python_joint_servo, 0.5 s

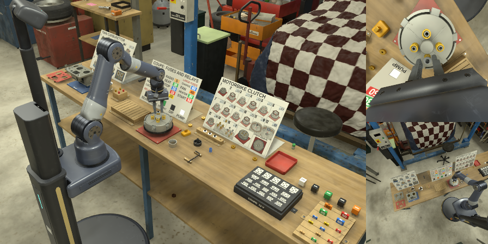R joints -2 34 88 0 58 122, 508 14 115, 0 0 -100, -87 50 0, 27. Torso joints 528. Base. Camera -565 -1216 1099, 60 58 -55, 70 -72 0
arm.servo_j([-0.032, 0.591, 1.539, -0.005, 1.010, 2.126])
arm.gripper.move(0.027)
torso.move(0.528)
base.move(0.000, 0.000, 0.000)

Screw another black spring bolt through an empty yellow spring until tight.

arm.servo_j([0.052, 0.590, 1.431, -0.003, 1.115, 1.450])
arm.gripper.move(0.023)
